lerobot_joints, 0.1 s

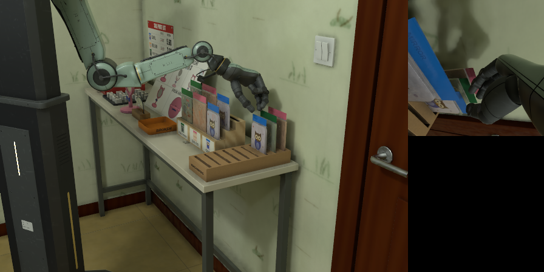R joints 58 10 97 -11 -54 -37, 365 -560 1039, -27 -56 -79, 85 -52 8, 20, tips 19 37 148, 31 75 150, 8 75 150, -14 48 80. Torso joints 832. Base. Camera -1076 -1073 1472, 84 42 -34, 44 -90 -1
{"j1.pos": 58.3, "j2.pos": 10.4, "j3.pos": 97.5, "j4.pos": -10.7, "j5.pos": -54.3, "j6.pos": -36.5, "grip.pos": 17, "thumb_x.pos": 19.5, "thumb_y.pos": 36.6, "thumb_z.pos": 148.2, "index_x.pos": 31.0, "index_y.pos": 75.2, "index_z.pos": 149.8, "middle_x.pos": 7.8, "middle_y.pos": 75.4, "middle_z.pos": 149.8, "ring_x.pos": -13.7, "ring_y.pos": 48.0, "ring_z.pos": 79.9, "t1.pos": 832.0, "forward.pos": 0.0, "left.pos": 0.0, "turn_left.pos": 0.0}

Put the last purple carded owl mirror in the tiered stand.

{"j1.pos": 59.0, "j2.pos": 9.8, "j3.pos": 93.4, "j4.pos": -10.7, "j5.pos": -49.6, "j6.pos": -36.2, "grip.pos": 10, "thumb_x.pos": 19.5, "thumb_y.pos": 40.6, "thumb_z.pos": 148.2, "index_x.pos": 31.0, "index_y.pos": 70.4, "index_z.pos": 149.8, "middle_x.pos": 7.8, "middle_y.pos": 70.8, "middle_z.pos": 149.8, "ring_x.pos": -13.7, "ring_y.pos": 48.0, "ring_z.pos": 79.2, "t1.pos": 831.9, "forward.pos": 0.0, "left.pos": 0.0, "turn_left.pos": 0.0}
